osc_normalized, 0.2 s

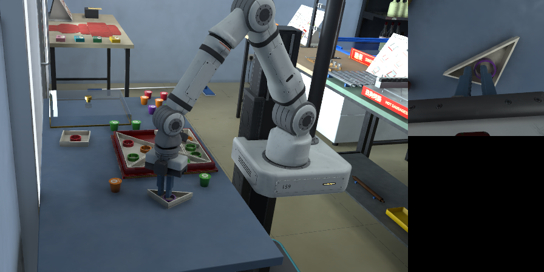R 201 -448 808, 0 1 -100, 61 80 0, 14. Base. Camera 1273 -683 1478, -87 27 -40, 26 96 9

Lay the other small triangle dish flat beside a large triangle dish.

[-0.001, 0.001, -0.035, 0.000, 0.000, 0.000, 0.74, 0.000, 0.000, 0.000]
